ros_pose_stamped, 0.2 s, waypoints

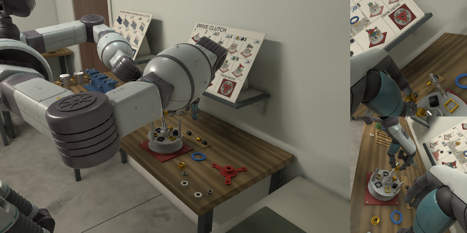R 559 -453 277, 0 0 -100, 49 87 0, 54, tips 22 21 153, 34 95 155, 9 95 154. L 612 -209 175, 18 -6 -98, -95 25 -19, 4, tips 21 -41 153, 24 -75 154, 9 -55 80. Base. Camera -63 -1185 702, 54 73 -42, 80 -60 0
right_pose: {position: {x: 0.5590, y: -0.4527, z: 0.2773}, orientation: {x: 0.255, y: 0.967, z: 0.001, w: 0.001}}
right_gripper: {position: 0.0540}
right_thumb: {thumb_x: 0.0216, thumb_y: 0.0205, thumb_z: 0.1532}
right_index: {index_x: 0.0335, index_y: 0.0950, index_z: 0.1546}
right_middle: {middle_x: 0.0086, middle_y: 0.0947, middle_z: 0.1544}
left_pose: {position: {x: 0.6119, y: -0.2092, z: 0.1751}, orientation: {x: -0.608, y: 0.788, z: -0.079, w: 0.055}}
left_gripper: {position: 0.0041}
left_thumb: {thumb_x: 0.0211, thumb_y: -0.0408, thumb_z: 0.1530}
left_index: {index_x: 0.0238, index_y: -0.0751, index_z: 0.1545}
left_middle: {middle_x: 0.0090, middle_y: -0.0554, middle_z: 0.0796}
base: {forward: 0.0000, left: 0.0000, turn_left: 0.000}

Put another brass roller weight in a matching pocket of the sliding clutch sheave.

right_pose: {position: {x: 0.5593, y: -0.4523, z: 0.2767}, orientation: {x: 0.255, y: 0.967, z: 0.000, w: 0.001}}
right_gripper: {position: 0.0548}
right_thumb: {thumb_x: 0.0216, thumb_y: 0.0206, thumb_z: 0.1532}
right_index: {index_x: 0.0333, index_y: 0.0952, index_z: 0.1546}
right_middle: {middle_x: 0.0085, middle_y: 0.0946, middle_z: 0.1543}
left_pose: {position: {x: 0.5554, y: -0.1959, z: 0.1127}, orientation: {x: -0.526, y: 0.840, z: -0.114, w: 0.066}}
left_gripper: {position: 0.0000}
left_thumb: {thumb_x: 0.0219, thumb_y: -0.0490, thumb_z: 0.1512}
left_index: {index_x: 0.0247, index_y: -0.0691, index_z: 0.1528}
left_middle: {middle_x: 0.0090, middle_y: -0.0554, middle_z: 0.0794}
base: {forward: -0.0001, left: -0.0003, turn_left: 0.000}
